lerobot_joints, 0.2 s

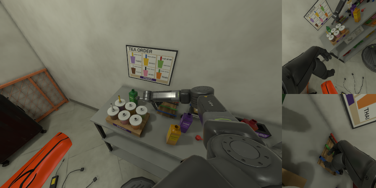R joints 67 52 -92 86 39 -90 90, 467 -436 56, -29 -22 -93, 59 -80 0, 12, tips 15 28 125, 15 66 125, 6 44 74, -10 40 66, -21 39 59. L joints 55 77 -24 114 112 -87 -21, 350 313 379, 0 0 -100, -50 87 0, 37, tips 15 -20 124, 24 -73 125, 7 -73 125, -10 -40 66, -22 -39 60. Torso joints 362. Base. Head -30 40. Camera 68 -42 663, 66 -38 -65, -50 -87 0
{"right_j1.pos": 67.0, "right_j2.pos": 52.0, "right_j3.pos": -91.9, "right_j4.pos": 85.6, "right_j5.pos": 39.4, "right_j6.pos": -90.1, "right_j7.pos": 90.0, "right_grip.pos": 13, "right_thumb_x.pos": 14.9, "right_thumb_y.pos": 28.0, "right_thumb_z.pos": 124.5, "right_index_x.pos": 15.3, "right_index_y.pos": 66.3, "right_index_z.pos": 125.1, "right_middle_x.pos": 6.5, "right_middle_y.pos": 43.8, "right_middle_z.pos": 73.9, "right_ring_x.pos": -10.0, "right_ring_y.pos": 39.9, "right_ring_z.pos": 66.2, "right_little_x.pos": -21.3, "right_little_y.pos": 39.2, "right_little_z.pos": 59.2, "left_j1.pos": 55.4, "left_j2.pos": 77.3, "left_j3.pos": -24.0, "left_j4.pos": 114.4, "left_j5.pos": 111.6, "left_j6.pos": -87.4, "left_j7.pos": -21.3, "left_grip.pos": 39, "left_thumb_x.pos": 14.6, "left_thumb_y.pos": -20.3, "left_thumb_z.pos": 124.1, "left_index_x.pos": 23.5, "left_index_y.pos": -72.7, "left_index_z.pos": 125.4, "left_middle_x.pos": 6.7, "left_middle_y.pos": -72.7, "left_middle_z.pos": 125.3, "left_ring_x.pos": -9.7, "left_ring_y.pos": -40.1, "left_ring_z.pos": 65.9, "left_little_x.pos": -21.6, "left_little_y.pos": -38.6, "left_little_z.pos": 59.8, "t1.pos": 361.8, "forward.pos": 0.0, "left.pos": 0.0, "turn_left.pos": 0.0, "pan.pos": -30.0, "tilt.pos": 40.0}

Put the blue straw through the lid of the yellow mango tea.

{"right_j1.pos": 66.8, "right_j2.pos": 51.8, "right_j3.pos": -91.9, "right_j4.pos": 85.3, "right_j5.pos": 39.4, "right_j6.pos": -89.8, "right_j7.pos": 90.0, "right_grip.pos": 13, "right_thumb_x.pos": 14.9, "right_thumb_y.pos": 28.1, "right_thumb_z.pos": 124.5, "right_index_x.pos": 15.2, "right_index_y.pos": 66.2, "right_index_z.pos": 125.0, "right_middle_x.pos": 6.4, "right_middle_y.pos": 43.9, "right_middle_z.pos": 74.1, "right_ring_x.pos": -10.1, "right_ring_y.pos": 40.6, "right_ring_z.pos": 65.3, "right_little_x.pos": -21.0, "right_little_y.pos": 39.2, "right_little_z.pos": 59.1, "left_j1.pos": 55.4, "left_j2.pos": 77.2, "left_j3.pos": -24.0, "left_j4.pos": 114.4, "left_j5.pos": 111.6, "left_j6.pos": -87.4, "left_j7.pos": -21.3, "left_grip.pos": 39, "left_thumb_x.pos": 14.5, "left_thumb_y.pos": -20.5, "left_thumb_z.pos": 124.0, "left_index_x.pos": 23.5, "left_index_y.pos": -72.6, "left_index_z.pos": 125.4, "left_middle_x.pos": 6.7, "left_middle_y.pos": -72.7, "left_middle_z.pos": 125.3, "left_ring_x.pos": -9.8, "left_ring_y.pos": -40.1, "left_ring_z.pos": 65.5, "left_little_x.pos": -21.4, "left_little_y.pos": -38.6, "left_little_z.pos": 59.9, "t1.pos": 361.8, "forward.pos": 0.0, "left.pos": 0.0, "turn_left.pos": 0.0, "pan.pos": -30.0, "tilt.pos": 40.0}
